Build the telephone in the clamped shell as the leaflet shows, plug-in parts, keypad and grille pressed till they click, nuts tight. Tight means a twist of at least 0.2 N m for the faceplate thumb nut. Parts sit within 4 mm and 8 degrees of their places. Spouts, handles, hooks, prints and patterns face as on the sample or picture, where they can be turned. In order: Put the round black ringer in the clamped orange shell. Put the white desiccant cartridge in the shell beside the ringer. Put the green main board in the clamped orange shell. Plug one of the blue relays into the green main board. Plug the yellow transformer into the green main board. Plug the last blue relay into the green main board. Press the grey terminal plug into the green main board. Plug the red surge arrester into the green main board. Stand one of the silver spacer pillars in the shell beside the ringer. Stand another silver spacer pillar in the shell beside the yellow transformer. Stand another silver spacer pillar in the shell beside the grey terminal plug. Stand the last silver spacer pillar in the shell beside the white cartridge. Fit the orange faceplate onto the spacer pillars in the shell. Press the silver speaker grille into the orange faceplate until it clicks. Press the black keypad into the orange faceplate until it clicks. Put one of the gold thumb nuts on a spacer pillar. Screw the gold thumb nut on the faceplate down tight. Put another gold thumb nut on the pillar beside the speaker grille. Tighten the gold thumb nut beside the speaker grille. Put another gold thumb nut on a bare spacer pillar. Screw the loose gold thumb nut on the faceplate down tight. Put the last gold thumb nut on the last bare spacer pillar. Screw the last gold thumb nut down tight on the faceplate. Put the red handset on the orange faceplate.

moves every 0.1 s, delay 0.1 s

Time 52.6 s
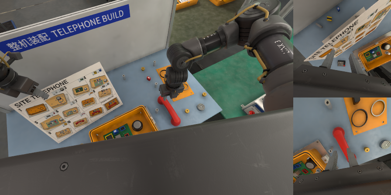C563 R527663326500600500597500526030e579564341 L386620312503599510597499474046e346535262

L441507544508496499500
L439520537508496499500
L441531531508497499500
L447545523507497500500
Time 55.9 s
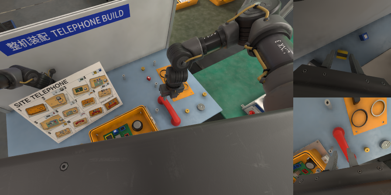C563 R527663326500600500597500526030e579564341 L368688352506596527598499482046e365579287

hold
hold
hold
L500500500500500500474
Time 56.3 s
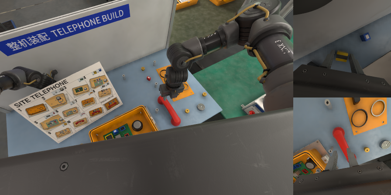C563 R527663326500600500597500526030e579564341 L368690352506596527598500482046e365580287

hold
hold
hold
hold
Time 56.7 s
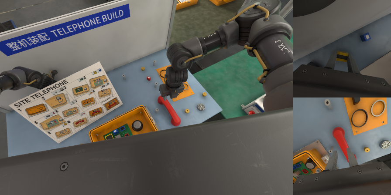C563 R527663326500600500597500526030e579564341 L368690352506596527598500482031e365580287

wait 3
L500493498
L499486496
L495479493
L492479490
L484483487
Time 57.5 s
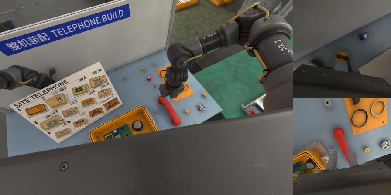C563 R527663326500600500597500526030e579564341 L367684350505596527598500482031e361575284

L479490486
L474495486
L474497486e490494488
L473497485e490494488
